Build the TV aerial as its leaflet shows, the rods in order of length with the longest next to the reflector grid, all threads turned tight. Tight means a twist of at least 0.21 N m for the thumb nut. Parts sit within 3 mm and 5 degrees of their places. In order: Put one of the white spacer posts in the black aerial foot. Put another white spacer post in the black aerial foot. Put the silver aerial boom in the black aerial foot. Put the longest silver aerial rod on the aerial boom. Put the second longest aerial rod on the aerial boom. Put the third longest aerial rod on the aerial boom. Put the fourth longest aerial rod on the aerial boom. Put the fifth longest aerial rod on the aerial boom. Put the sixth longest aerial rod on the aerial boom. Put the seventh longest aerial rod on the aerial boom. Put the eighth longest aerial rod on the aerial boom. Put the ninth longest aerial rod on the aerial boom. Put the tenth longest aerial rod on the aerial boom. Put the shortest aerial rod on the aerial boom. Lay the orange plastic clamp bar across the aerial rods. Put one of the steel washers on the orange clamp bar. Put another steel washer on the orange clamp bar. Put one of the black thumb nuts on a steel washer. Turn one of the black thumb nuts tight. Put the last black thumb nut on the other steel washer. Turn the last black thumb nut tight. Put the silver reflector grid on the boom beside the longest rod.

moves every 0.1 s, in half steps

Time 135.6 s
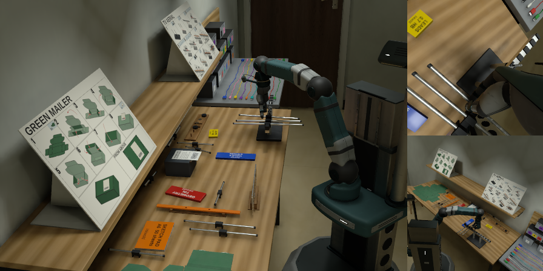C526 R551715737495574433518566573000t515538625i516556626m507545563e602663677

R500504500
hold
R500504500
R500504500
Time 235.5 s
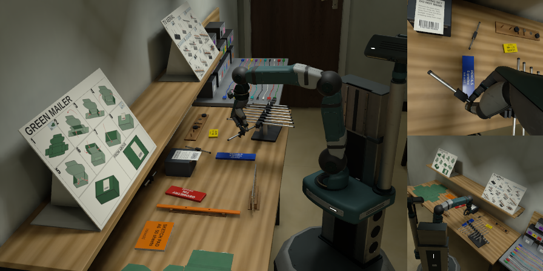C526 R530710695534580450455561566000t515537624i516556625m507545563e609654669

R558464615500544500500
R556466616500546500500
R559470617499546498500
R559472617499544498500
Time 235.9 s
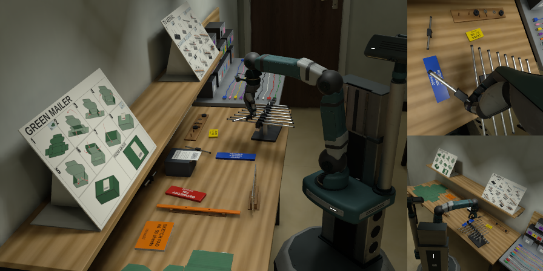C526 R541703718517579441479561576000t515537624i516556625m507545563e611654671

R559476617500544500500
R561480616500544500500
R561484616500542500500
R561488616500540500500
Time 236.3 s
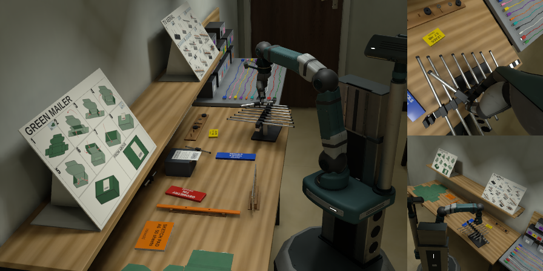C526 R553699742499579439503561579000t515537624i516556625m507545563e608655678

R561496616500538500500
R562504615500536500500
R562514610500534500500
R559526603500530500500
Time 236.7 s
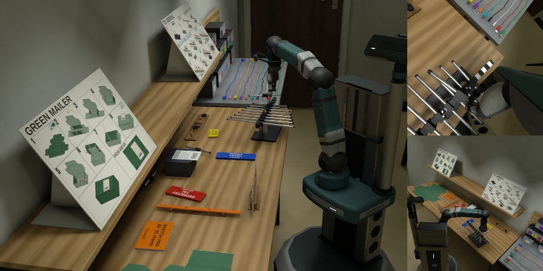C526 R565700765484579441523562575000t515537624i516556625m507545563e606659691

R552536585499526498500
R542544566499520498500
R526546543500512500500
R512544521
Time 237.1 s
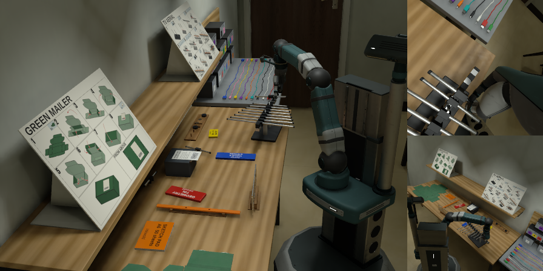C526 R573709777477578442532562571000t515537624i516556625m507545563e606662701

R502532506
R500514500
hold
hold
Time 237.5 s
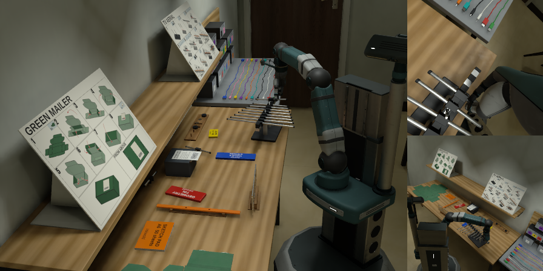C526 R573712777477578442532562572000t515537624i516556625m507545563e606662701

R500502500
R502504499
R502506499
R500508500
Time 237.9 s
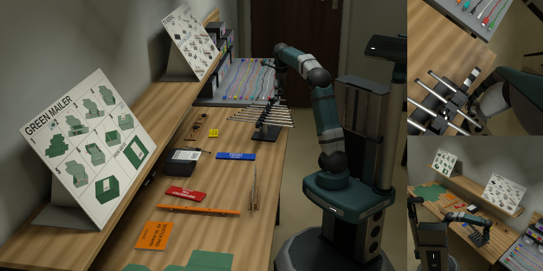C526 R573713777477578442532562572000t515537624i516556625m507545563e606662700

R498510501
R498510501
R502508499
R504504499
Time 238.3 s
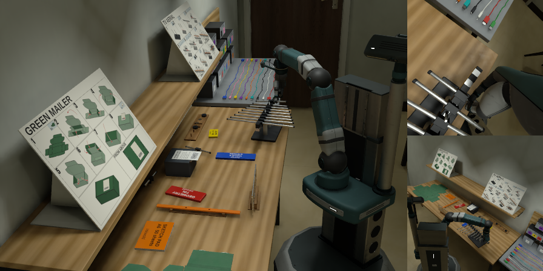C526 R573715777477578442532562572000t515537624i516556625m507545563e606662700

R503502501
R498504501
R496504498
R498502497
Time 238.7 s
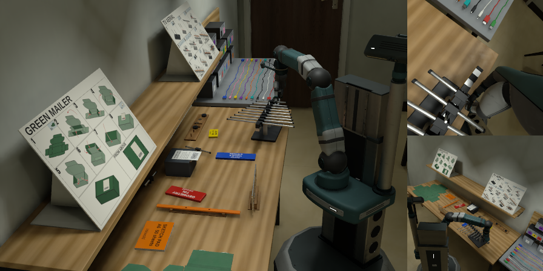C526 R573715777477578442532562572000t515537624i516556625m507545563e606662700

R501502497
hold
hold
hold
